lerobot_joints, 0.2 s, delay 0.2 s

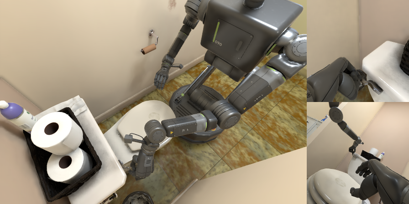R joints -35 26 -2 102 -16 39 29, 271 -215 541, 64 40 -65, 58 31 76, 45, tips 15 16 125, 21 77 126, 4 77 125, -12 78 122, -28 80 109. L joints 60 -5 -30 54 -17 -68 103, 742 70 647, 44 -32 -84, -51 -86 6, 0, tips 21 -44 80, 18 -48 125, 6 -44 75, -10 -41 67, -22 -38 59. Torso joints 139. Camera 748 188 1350, -38 -37 -85, -73 68 3
{"right_j1.pos": -34.8, "right_j2.pos": 25.8, "right_j3.pos": -2.0, "right_j4.pos": 101.8, "right_j5.pos": -15.7, "right_j6.pos": 39.2, "right_j7.pos": 28.8, "right_grip.pos": 47, "right_thumb_x.pos": 15.3, "right_thumb_y.pos": 16.5, "right_thumb_z.pos": 124.8, "right_index_x.pos": 21.0, "right_index_y.pos": 76.8, "right_index_z.pos": 125.5, "right_middle_x.pos": 4.1, "right_middle_y.pos": 76.9, "right_middle_z.pos": 124.9, "right_ring_x.pos": -12.4, "right_ring_y.pos": 78.1, "right_ring_z.pos": 121.7, "right_little_x.pos": -27.5, "right_little_y.pos": 79.9, "right_little_z.pos": 109.1, "left_j1.pos": 59.6, "left_j2.pos": -5.2, "left_j3.pos": -30.5, "left_j4.pos": 53.9, "left_j5.pos": -16.8, "left_j6.pos": -68.4, "left_j7.pos": 103.5, "left_grip.pos": 0, "left_thumb_x.pos": 21.3, "left_thumb_y.pos": -44.0, "left_thumb_z.pos": 80.3, "left_index_x.pos": 17.6, "left_index_y.pos": -48.2, "left_index_z.pos": 124.7, "left_middle_x.pos": 6.0, "left_middle_y.pos": -43.7, "left_middle_z.pos": 74.5, "left_ring_x.pos": -10.3, "left_ring_y.pos": -40.6, "left_ring_z.pos": 66.6, "left_little_x.pos": -22.3, "left_little_y.pos": -38.4, "left_little_z.pos": 59.4, "t1.pos": 138.9}

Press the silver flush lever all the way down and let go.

{"right_j1.pos": -34.7, "right_j2.pos": 25.9, "right_j3.pos": -1.9, "right_j4.pos": 102.1, "right_j5.pos": -15.6, "right_j6.pos": 38.9, "right_j7.pos": 28.9, "right_grip.pos": 47, "right_thumb_x.pos": 15.5, "right_thumb_y.pos": 17.3, "right_thumb_z.pos": 124.1, "right_index_x.pos": 20.9, "right_index_y.pos": 76.9, "right_index_z.pos": 125.2, "right_middle_x.pos": 4.1, "right_middle_y.pos": 76.3, "right_middle_z.pos": 125.2, "right_ring_x.pos": -12.4, "right_ring_y.pos": 77.4, "right_ring_z.pos": 121.7, "right_little_x.pos": -27.7, "right_little_y.pos": 80.2, "right_little_z.pos": 109.0, "left_j1.pos": 61.1, "left_j2.pos": -5.2, "left_j3.pos": -36.7, "left_j4.pos": 47.3, "left_j5.pos": -13.6, "left_j6.pos": -64.8, "left_j7.pos": 108.8, "left_grip.pos": 0, "left_thumb_x.pos": 21.3, "left_thumb_y.pos": -44.1, "left_thumb_z.pos": 80.3, "left_index_x.pos": 16.6, "left_index_y.pos": -48.2, "left_index_z.pos": 124.7, "left_middle_x.pos": 5.7, "left_middle_y.pos": -44.0, "left_middle_z.pos": 73.8, "left_ring_x.pos": -10.2, "left_ring_y.pos": -40.4, "left_ring_z.pos": 67.0, "left_little_x.pos": -22.1, "left_little_y.pos": -38.5, "left_little_z.pos": 60.2, "t1.pos": 137.5}
